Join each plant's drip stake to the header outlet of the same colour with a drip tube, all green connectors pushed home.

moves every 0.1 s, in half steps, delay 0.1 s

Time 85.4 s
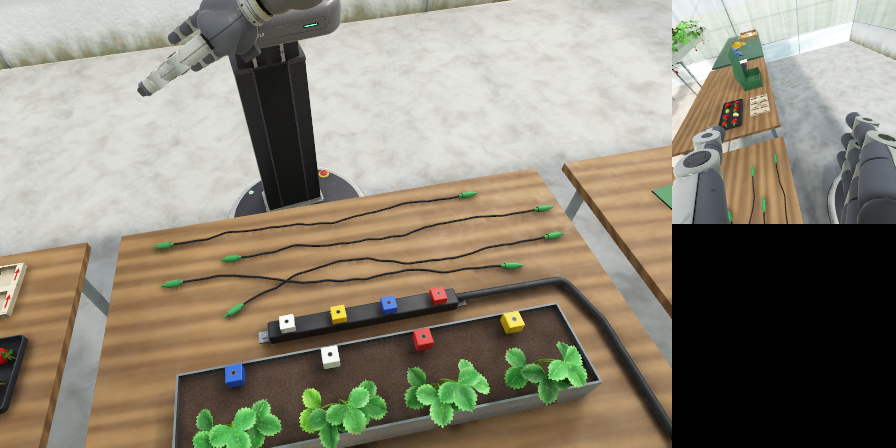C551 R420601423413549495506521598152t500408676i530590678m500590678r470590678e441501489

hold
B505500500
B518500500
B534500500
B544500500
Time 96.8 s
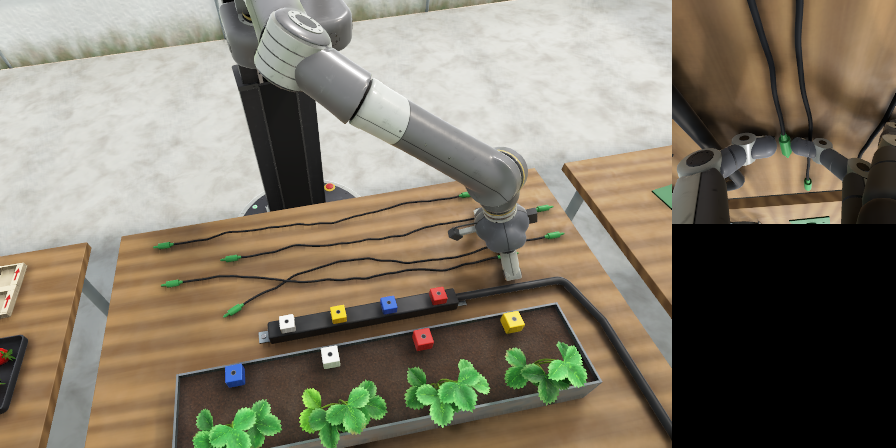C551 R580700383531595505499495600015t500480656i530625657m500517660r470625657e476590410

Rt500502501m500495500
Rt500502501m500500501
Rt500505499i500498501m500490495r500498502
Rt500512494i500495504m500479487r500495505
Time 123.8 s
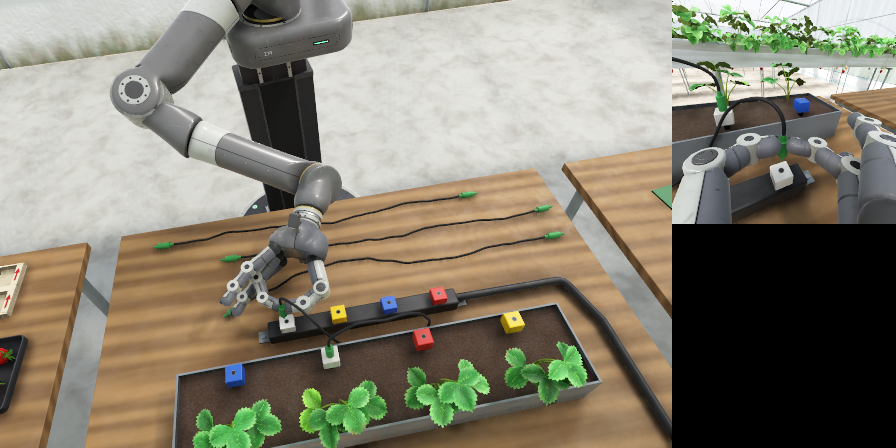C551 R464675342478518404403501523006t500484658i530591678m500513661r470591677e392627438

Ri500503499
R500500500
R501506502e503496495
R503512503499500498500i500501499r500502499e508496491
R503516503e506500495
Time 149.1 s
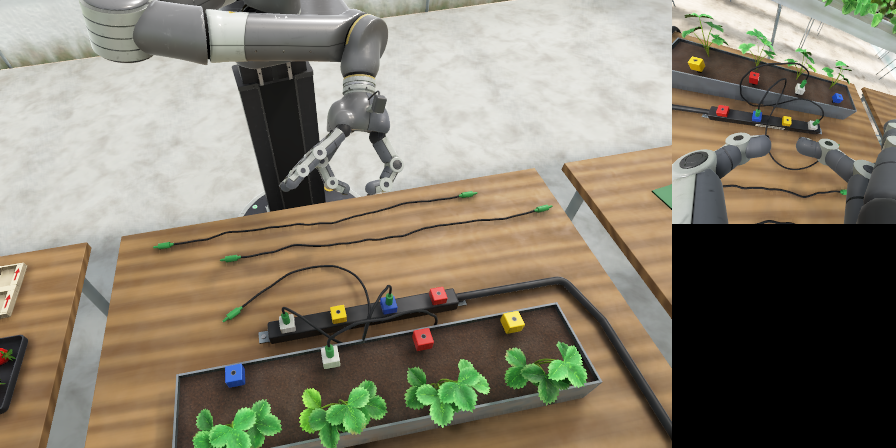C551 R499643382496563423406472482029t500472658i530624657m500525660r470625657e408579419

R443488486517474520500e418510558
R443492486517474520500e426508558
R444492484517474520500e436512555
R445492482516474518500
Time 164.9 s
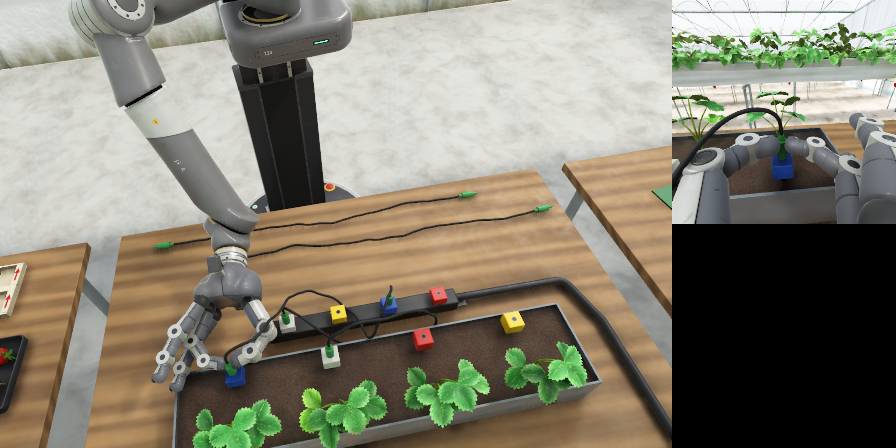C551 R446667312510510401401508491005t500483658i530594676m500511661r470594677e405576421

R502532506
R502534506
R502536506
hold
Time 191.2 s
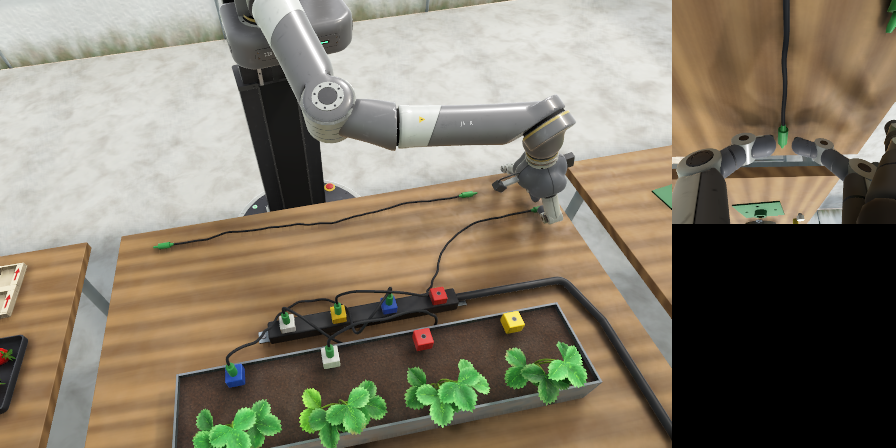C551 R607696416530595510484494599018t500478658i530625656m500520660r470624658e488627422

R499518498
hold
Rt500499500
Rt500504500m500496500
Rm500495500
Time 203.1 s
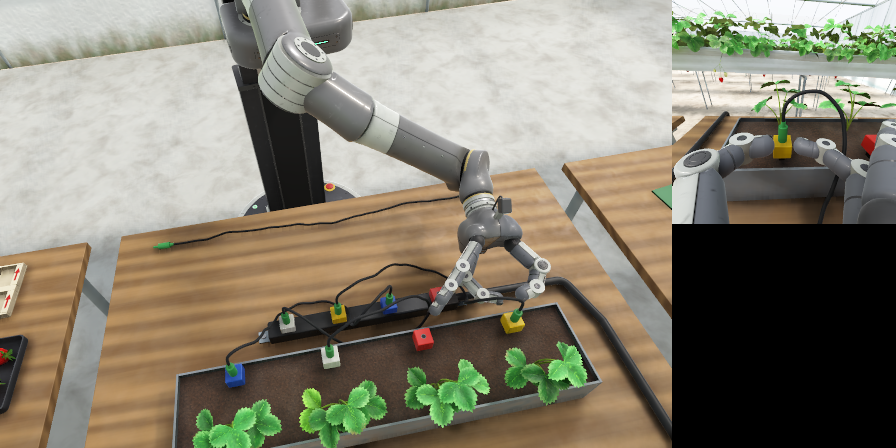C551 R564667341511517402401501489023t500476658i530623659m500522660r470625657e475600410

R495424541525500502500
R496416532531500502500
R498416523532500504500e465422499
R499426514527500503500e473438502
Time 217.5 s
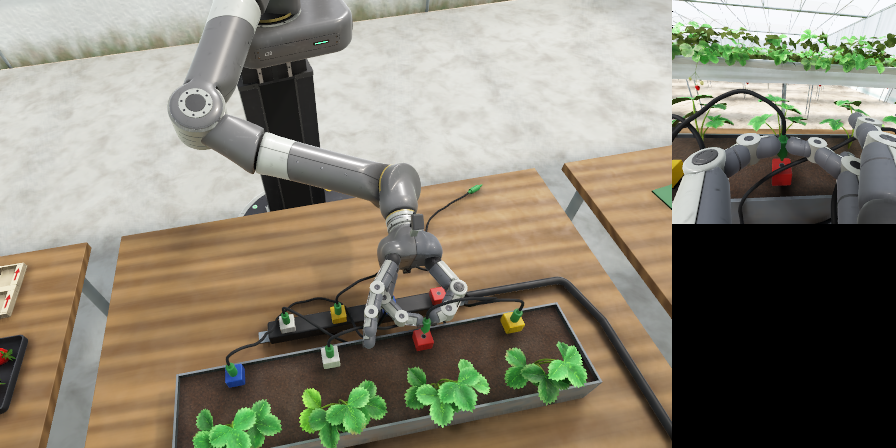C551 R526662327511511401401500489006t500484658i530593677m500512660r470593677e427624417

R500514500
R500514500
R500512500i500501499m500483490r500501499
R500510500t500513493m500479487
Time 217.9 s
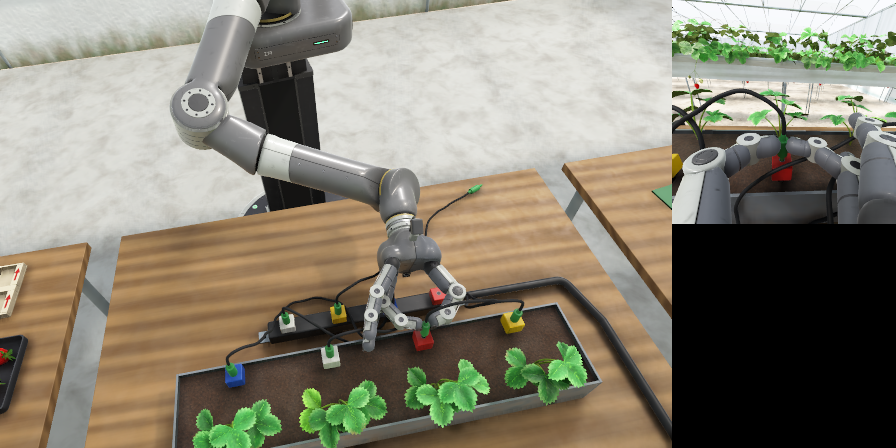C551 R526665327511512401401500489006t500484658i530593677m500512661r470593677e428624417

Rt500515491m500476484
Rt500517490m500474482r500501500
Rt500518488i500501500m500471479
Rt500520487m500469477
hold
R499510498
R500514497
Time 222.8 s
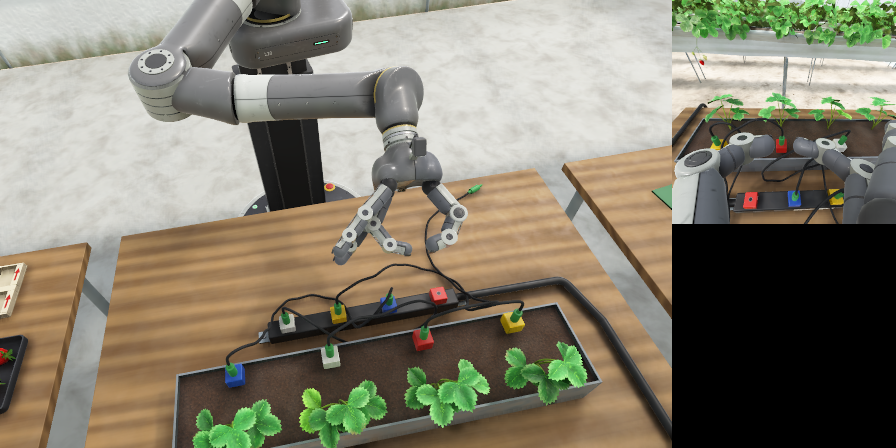C551 R523639346510542410401500489022t500476658i530625656m500521660r470623659e418605415

hold
hold
hold
hold
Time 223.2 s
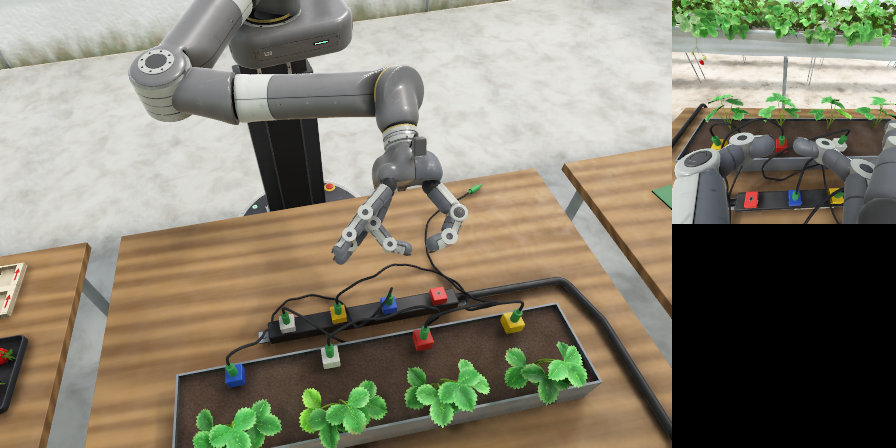C551 R523639346510542410401500489022t500476658i530625657m500521660r470623659e418605415

hold
R500490521503502500500t500501499i500499501m500498499r500501499
R501482547506504498500t500503499i500495504m500494498r500499500e503510500
R508478567515508493500t500501499i500499501m500498499r500502498e519520497
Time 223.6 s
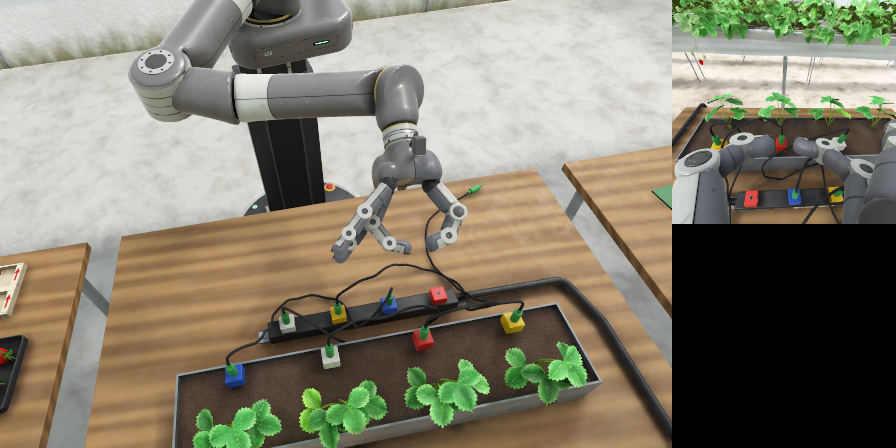C551 R523639348509543410401500490021t500477658i530625657m500521660r470623659e418605415

R513480576523514490500t500503499i500496503m500495498r500501499e538522491
R520486578526518491500t500500501i500502498m500502501r500505496
R525492579528520489500i500502498
R532496578529520488500r500505496
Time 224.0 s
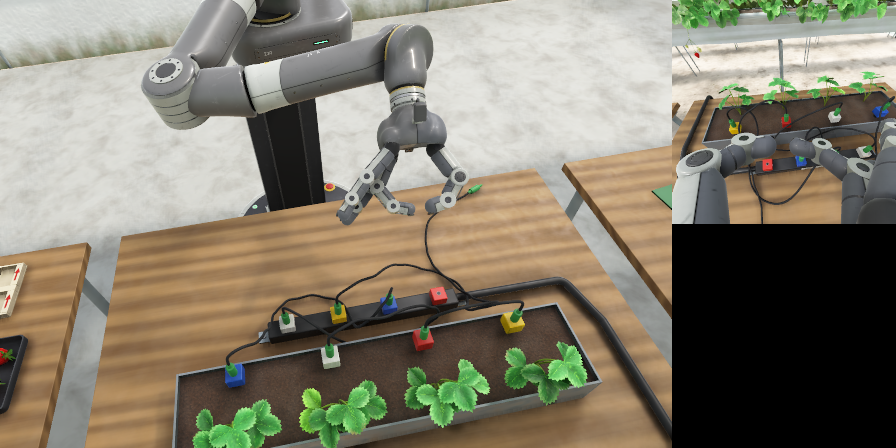C551 R526635364505555417400508499015t500479657i530621660m500517658r470620661e425609414

R535500575531520490500r500502498
R537506574531520490500e556404479
R538510572531520490500r500501499
R539514570531520490500r500503497
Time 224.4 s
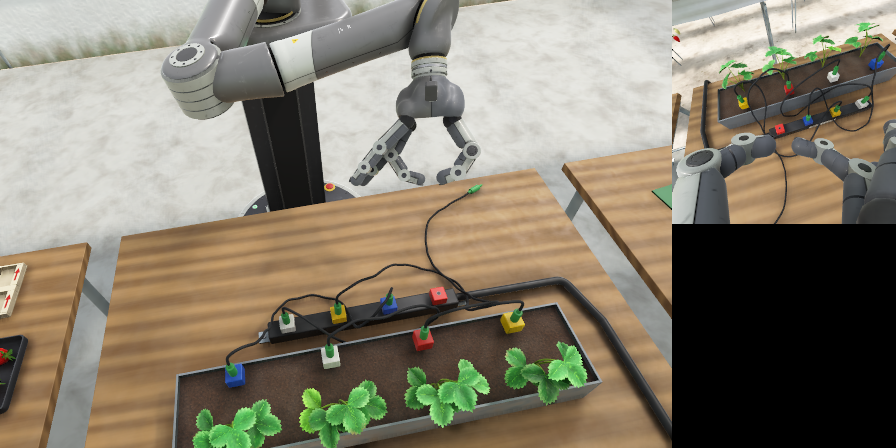C551 R533636381500572431403515516018t500478658i530624657m500519660r470623659e437597409

R542518567531520487500e546462495
R543522566531520487500e541482496
R545524564531518487500e540496497
R545528562529518488500e541506499
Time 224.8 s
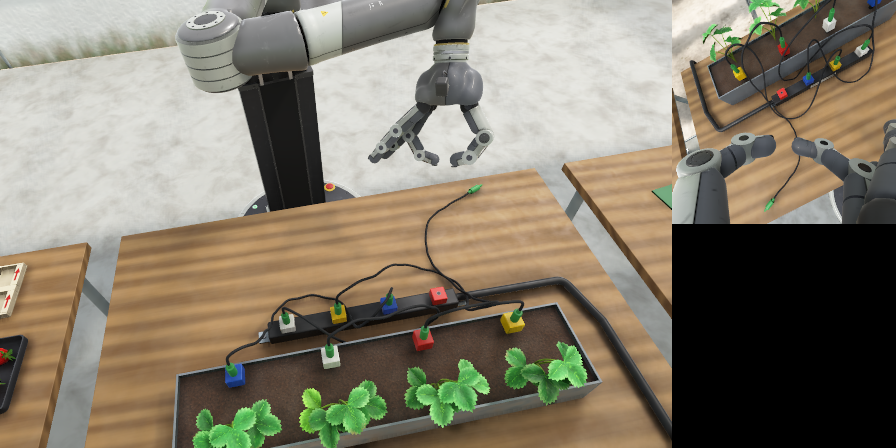C551 R542640397498586449408519535018t500478658i530624657m500520660r470623659e448587408

R545532559529518488500e536522498
R547534555531518487500e531530500
R546536553531518487500e527534501
R546540553529518488500e525546502
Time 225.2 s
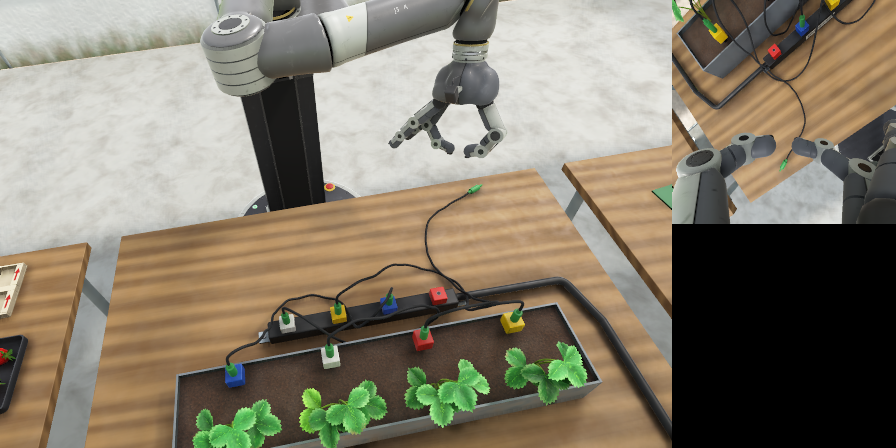C551 R552647410500595469416517552018t500478658i530624657m500520660r470623659e456590408

R546540550528518487500e525554505
R545544549529518485500e519562507
R543550547529518485500e512566508
R539554543528518487500e508574512
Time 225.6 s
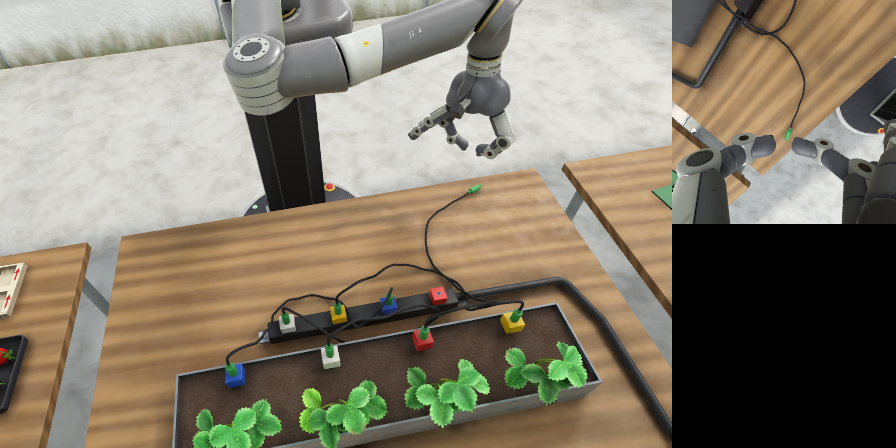C551 R562656422506599491426511567018t500478658i530624657m500520660r470623659e462601409

R537558540528518487500e500582516
R531564534529518485500e491588521
R525572526528518487500e484596527
R515580514522514489500e478574524
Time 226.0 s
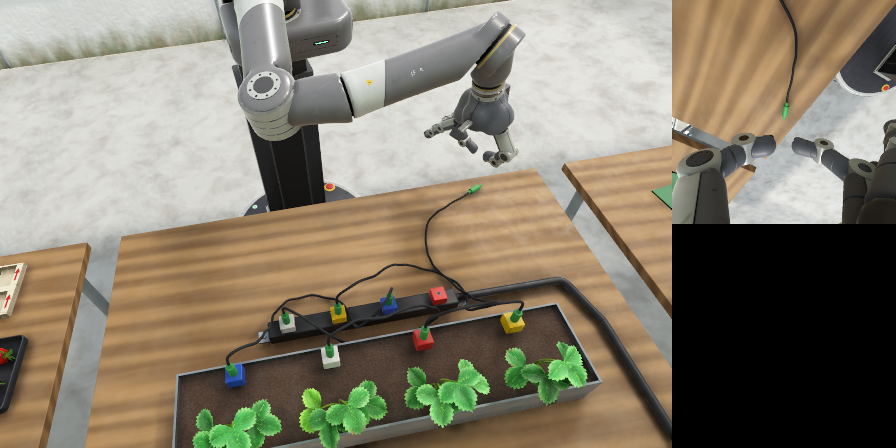C551 R571669432516598511437501578018t500478658i530624657m500520660r470623659e463618412

R507584508516510491500e474538512
R501572504e480506501
R498552501e489494496
R499528498e493496498
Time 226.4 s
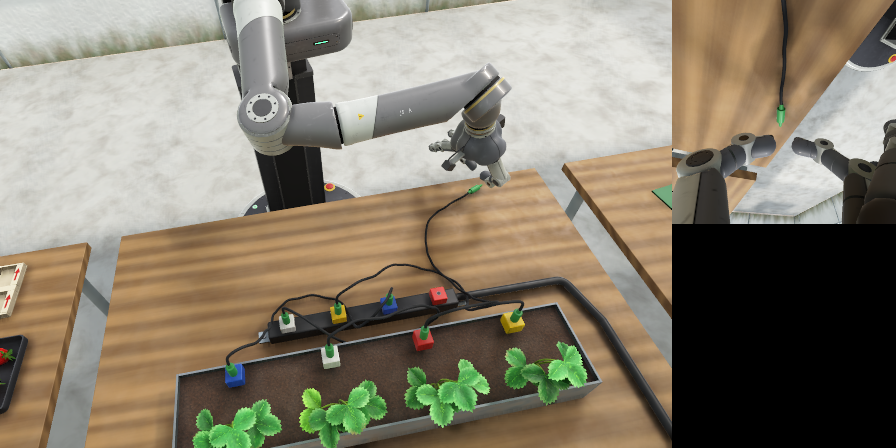C551 R573687435522595522444494583018t500478658i530624657m500520660r470623659e460627415

Re494500500
hold
hold
R496516495500502500500
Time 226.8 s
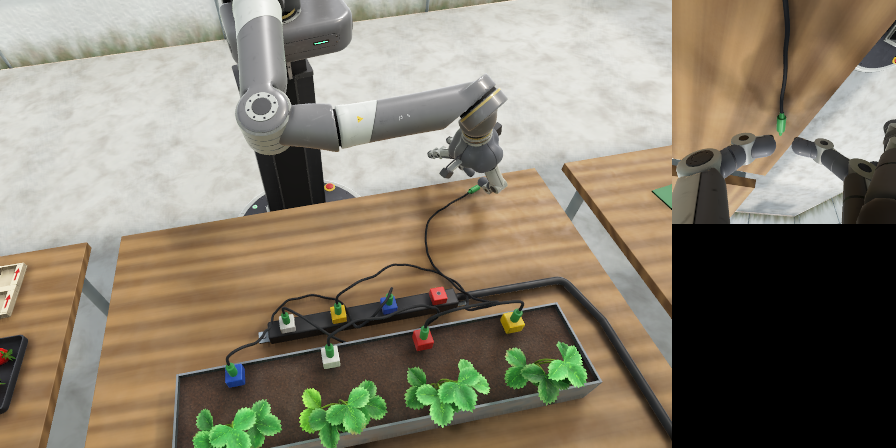C551 R573690434523595522444495583018t500478658i530624657m500520660r470623659e459627415

R495532491500504500500e492500499
R496536493e495492497
R496532495500502500500e496498498
R499526498e497508503
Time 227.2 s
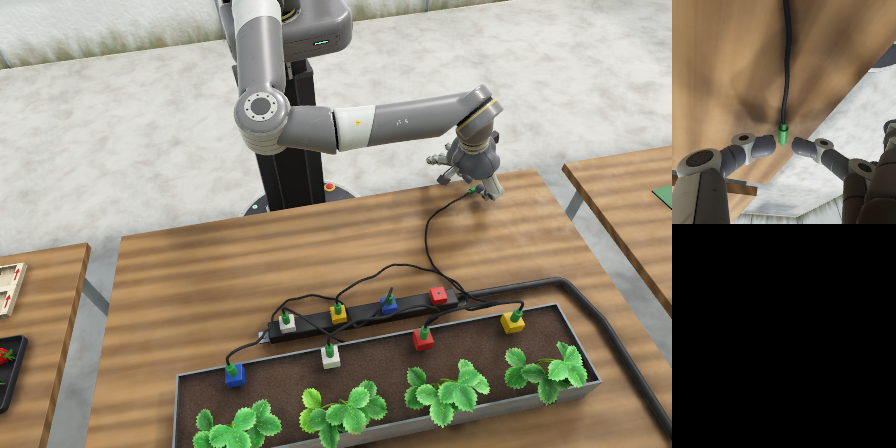C551 R573696433523595521445494584018t500478658i530624657m500520660r470623659e458626414

R500518500e498510504
R500508500
hold
Rt500503500m500496500r500502498
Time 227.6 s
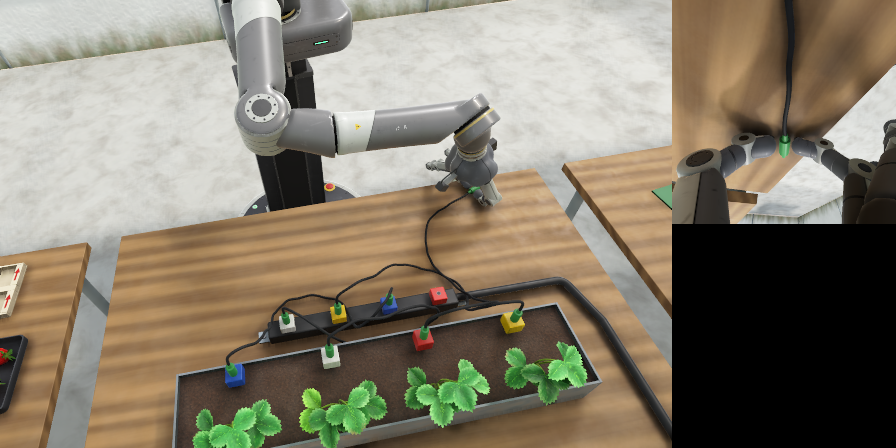C551 R573699433523595521446495584018t500478657i530624657m500520660r470623659e458627415

Rt500504500
Rm500495500
Rt500503501m500495500
Rt500503501m500495500
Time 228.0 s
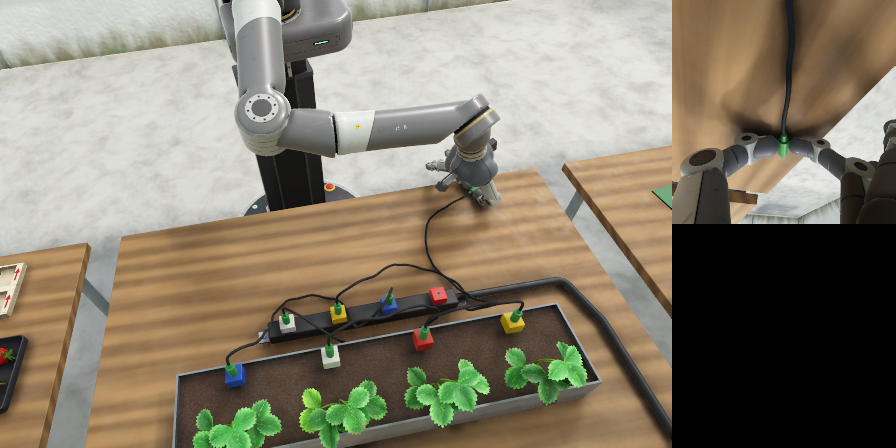C551 R573699433523595521446495584011t500482657i530624657m500515660r470622660e458628415

Rt500498501m500499500
Rt500505497i500497503m500489494r500501499
Rt500512492i500494505m500478485r500498502
R498502501t500518489i500493506m500472479r500494505
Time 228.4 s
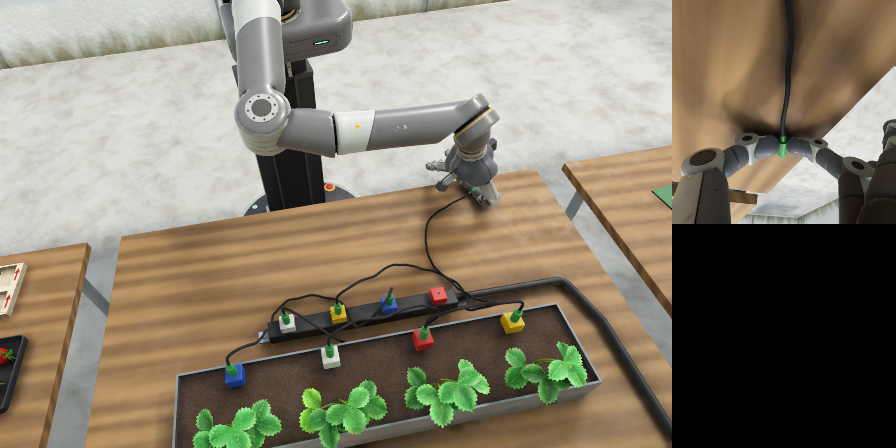C551 R573700433523595521446495584007t500482657i530623658m500512659r470621661e458627415

R497492500i500492506m500473480r500492506
R494480500t500519489i500492506m500471480r500492506
R493466495t500516491i500492506m500475484r500493505
R492458494t500513493i500492505m500479487r500492505e491478492
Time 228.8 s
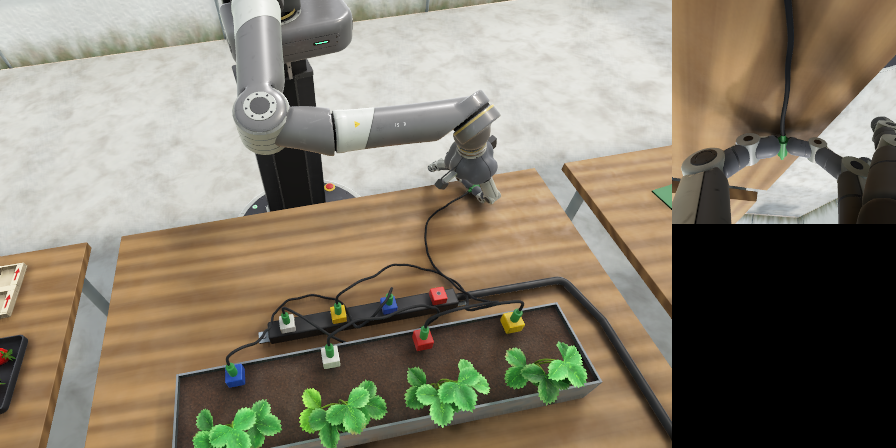C551 R572697433523595521446495584006t500483657i530613666m500512660r470612667e457626414

R492460494t500509495i500492505m500484491r500492505e492482494
R495468497t500508496i500492505m500486492r500493504e495484494
R497482500i500492505r500494503
Ri500491504
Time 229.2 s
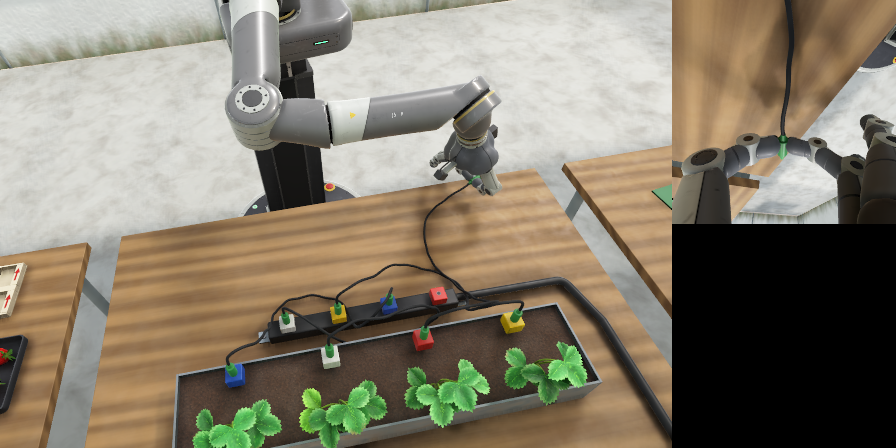C551 R570689432523595521446495584006t500483657i530604672m500512660r470603673e455622413

Rt500509495i500495503r500497502
Ri500496502r500497501
R499496498i500497501
R496478498497498503500i500499500r500499500
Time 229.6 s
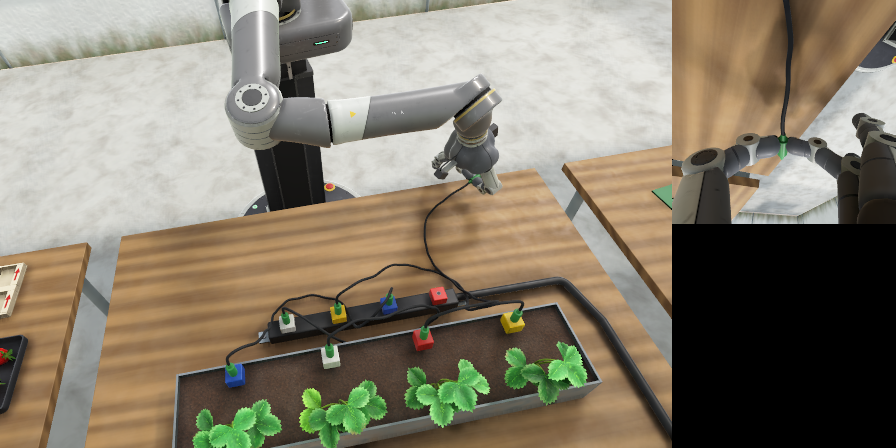C551 R570689432523595521446494584006t500483657i530597676m500512660r470598675e456621412

R493456495491496505500i500499500r500497501
R491438492485494510500e518434484
R485430486479490515500m500484491e528414484
R485430479473488518500t500512493m500481488e536402487
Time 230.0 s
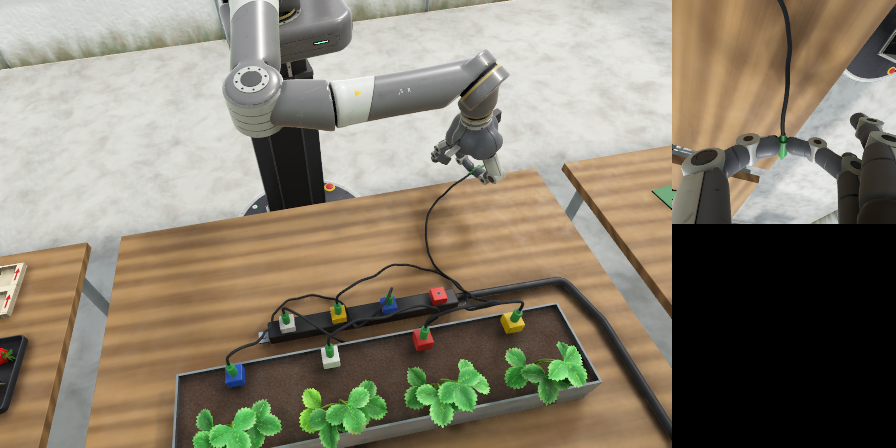C551 R568678430517598514443499582006t500483657i530595676m500512660r470595676e457612410

R483434475472488519500t500513492m500479486e540404495
R481438469473488521500t500515491m500476484e536410498
R480442462473488521500t500517489m500473481e532412504
R479444457472488519500t500519488m500471479e528420508
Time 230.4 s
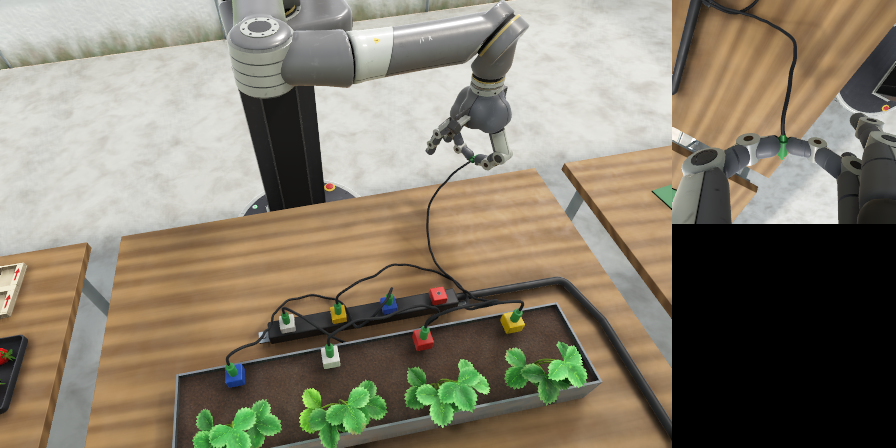C551 R564664423503600493435507576006t500483657i530595676m500512660r470595676e464591408

R478446456472488519500e522426510
R477450454472488519500t500520487m500469478e525432513
R478456450472488519500e523438515
R477460446472490519500e517448514
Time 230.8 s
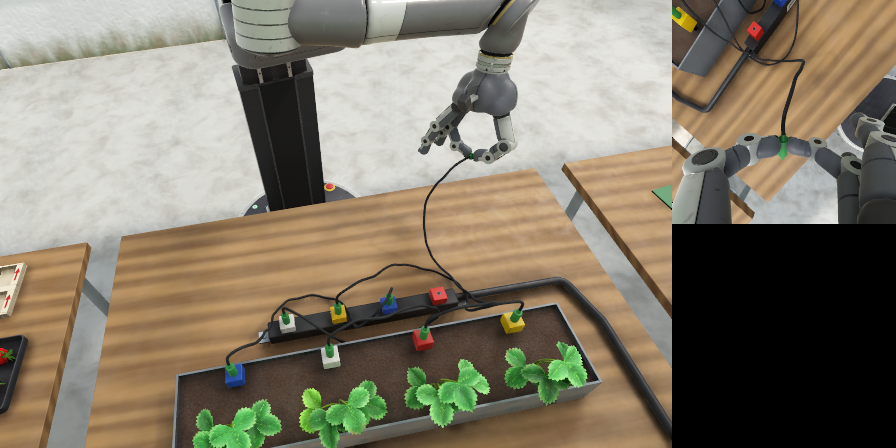C551 R559652413491595472427513567006t500484658i530595676m500513660r470595676e469575410

R475462443470490520500t500518488i500499500m500471479r500499500e517454514
R475466443472488519500e513464512
R476470441472488519500t500520487m500469477e508472509
R475476437472488519500i500501500e507480508
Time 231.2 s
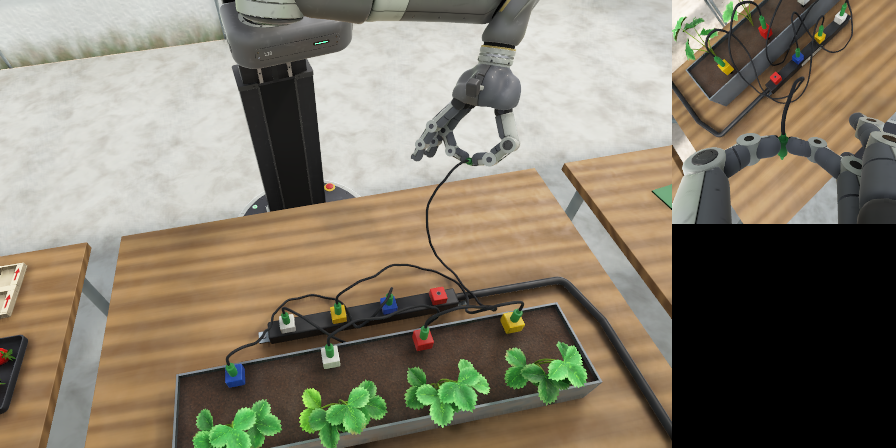C551 R553644399481585451419515557005t500484658i530594676m500512661r470594676e471565413

R475480437472488519500e504488505
R474488436472488519500e504496502
R475496434472488519500e502504499
R477506433472490519500e502516496
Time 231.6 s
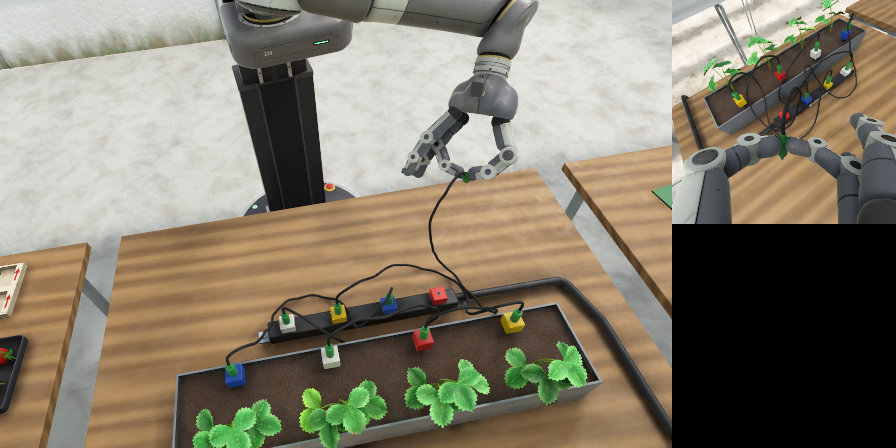C551 R548640385476569432412514546005t500484658i530595676m500513661r470594676e472562414

R477516433472488519500e502526493
R478528435470488518500e503534492
R479538442470488518500e505544490
R483550449470488518500e511552491
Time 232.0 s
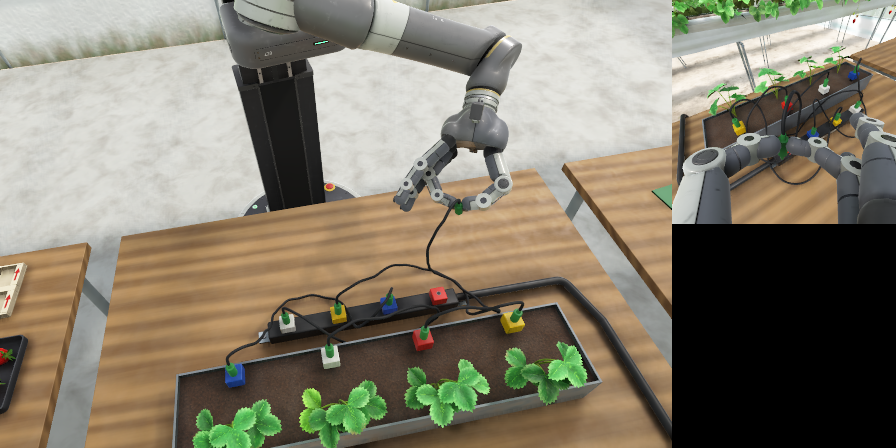C551 R542644369473549417407509536005t500484658i530595676m500513661r470594676e472567412

R485560455472486519500e515556493
R487570461472486519500e523562496
R490578467473488518500e528568499
R493584474481492511500e521570500
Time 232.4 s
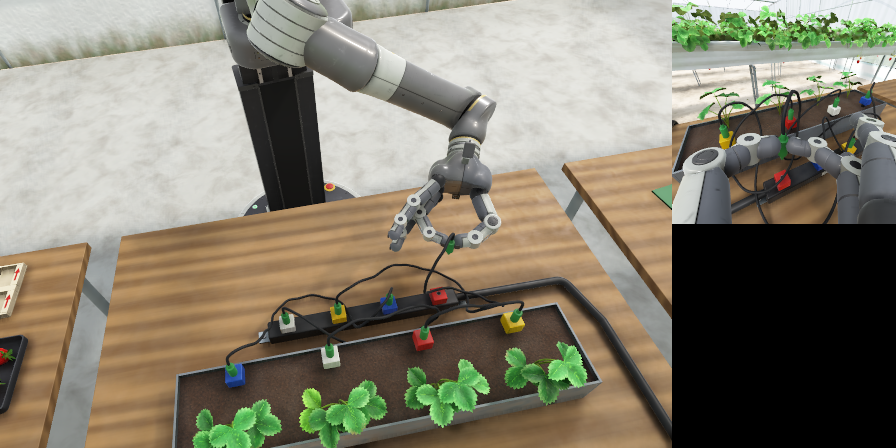C551 R539656359476526407403502525005t500484658i530595676m500513661r470594676e475580411

R493584480491496505500e517564501
R495570488
R497550497500498500500
R500526500
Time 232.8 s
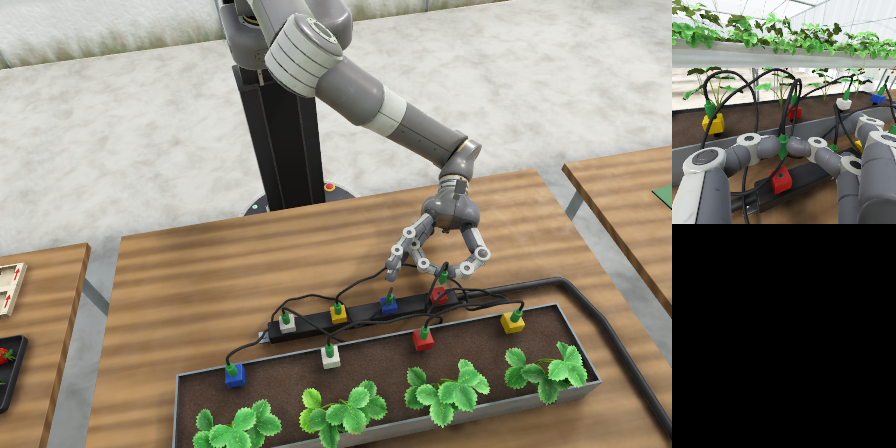C551 R538672355478519404403499523005t500484658i530595676m500513661r470594676e480593411

R498514501t500518488i500499500m500471479
R500504500t500515490i500496501m500475483r500497502
Rt500512493i500493503m500480488r500494503
Rt500509494i500496502m500484491r500496502
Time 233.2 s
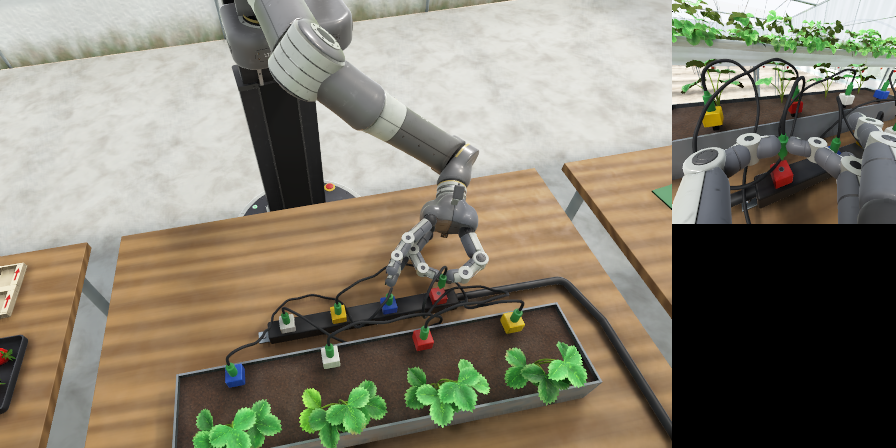C551 R538675355478519404402499522005t500484658i530592677m500513661r470593677e481595412

Ri500501500r500499500
R500502500r500503499
R500506503497500500500i500504498
R501512504
R500516503r500502499
